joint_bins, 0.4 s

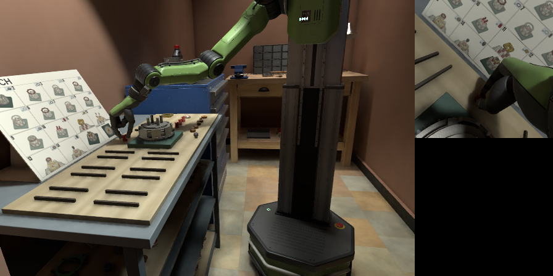R joints 33 32 54 -64 47, 584 -532 862, -1 0 -100, 52 -86 0, 3, tips 16 35 124, 15 61 125, 6 44 69, -10 40 61. Torso joints 761. Base. Camera 1214 144 1121, -83 -46 -31, -47 88 -5

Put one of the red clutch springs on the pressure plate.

133 135 165 81 135 0 128 128 128 128 128 128 128 128 125 128 129 126 128 128 128 128
